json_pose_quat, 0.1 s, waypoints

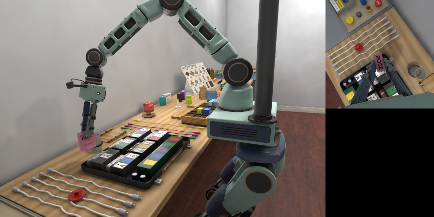R 530 332 937, 12 28 -95, 94 -33 2, 27. Base. Camera -123 894 1235, 46 -84 -28, -88 -46 -7
{"arm": {"position": [0.530, 0.332, 0.937], "rotation": [0.080, -0.805, -0.573, -0.130], "gripper": 0.027}, "base": [0.000, 0.000, 0.000]}

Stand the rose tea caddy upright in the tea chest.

{"arm": {"position": [0.467, 0.347, 0.937], "rotation": [0.083, -0.802, -0.578, -0.125], "gripper": 0.021}}
